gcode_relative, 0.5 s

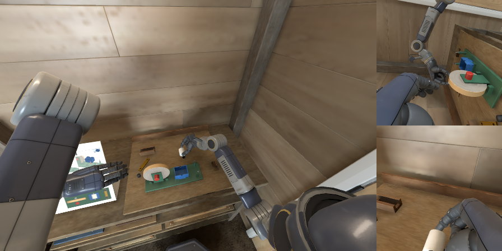R 548 -93 944, 2 57 -82, 100 -2 1, 20, tips 15 22 124, 16 69 125, 7 45 63, -10 43 56, -22 42 51. L 409 212 1055, 66 -25 -71, 17 97 -19, 96, tips 15 12 123, 21 -106 124, 4 -106 125, -13 -107 122, -28 -104 102. Base. Camera 116 -20 1513, 73 -18 -66, -23 -97 0

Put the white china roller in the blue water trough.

T1 G91 G1 X-87.9 Y24.0 Z1.9 A0.1 B0.2 C0.1 S4.9
T2 G91 G1 X-0.2 Y0.3 Z0.0
